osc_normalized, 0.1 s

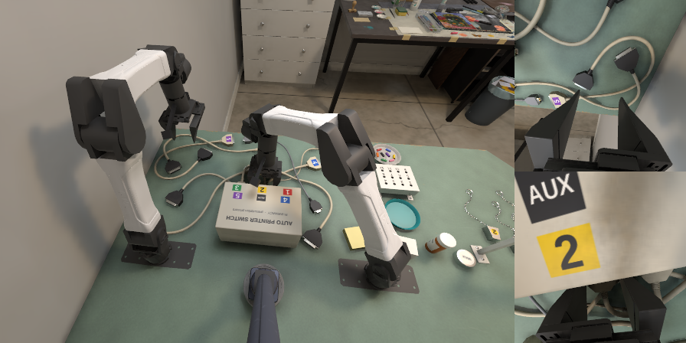R 275 24 19, -28 1 -96, 3 100 0, 53. L 395 297 118, 6 1 -100, 6 100 1, 66. Camera -87 7 636, 58 6 -81, 10 -100 0

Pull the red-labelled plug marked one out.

[0.005, 0.006, 0.002, 0.013, -0.030, 0.072, -0.15, 0.000, 0.000, 0.000, 0.000, 0.000, 0.000, -0.76]
